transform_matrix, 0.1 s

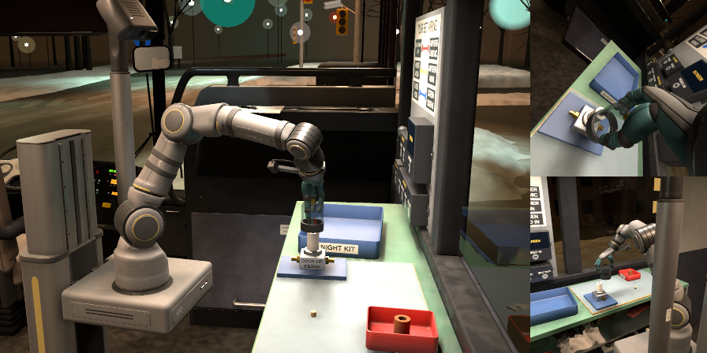R 466 108 1038, 0 0 -100, 10 99 0, 47, tips 13 8 104, 18 68 105, 3 68 105. Base. Camera 714 -1182 1424, -27 94 -22, 96 27 0
matrix: -0.995 0.102 0.004 0.466 0.102 0.995 -0.001 0.108 -0.005 -0.001 -1.000 1.038; gripper: 0.047; thumb: 0.013 0.008 0.104; index: 0.018 0.068 0.105; middle: 0.003 0.068 0.105
base: 0.000 0.000 0.000

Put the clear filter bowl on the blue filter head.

matrix: -0.987 -0.159 -0.003 0.462 -0.159 0.987 -0.004 0.126 0.004 -0.004 -1.000 1.033; gripper: 0.033; thumb: 0.014 0.027 0.102; index: 0.018 0.055 0.103; middle: 0.004 0.061 0.104
